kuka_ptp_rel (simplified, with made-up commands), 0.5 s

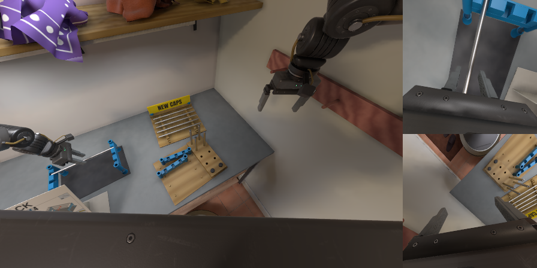R joints 130 34 -119 115 -71 26 167, 496 -254 440, 0 0 -100, 0 100 0, 110. L joints 79 72 -124 68 -38 24 -143, 433 640 105, 13 -22 -97, -84 -54 1, 40. Torso joints 890. Base. Head 1 54. Camera 144 2 777, 57 1 -82, 2 -100 0

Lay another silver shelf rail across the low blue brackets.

R: PTP_REL {A1 0.05, A2 -0.12, A3 -0.02, A4 -0.30, A5 -0.07, A6 0.19, A7 -0.20}
L: PTP_REL {A1 7.05, A2 -3.51, A3 0.90, A4 15.47, A5 -2.85, A6 -13.14, A7 11.43}
L: GRIP(44.3)
SET_torso({t1 -1.2})
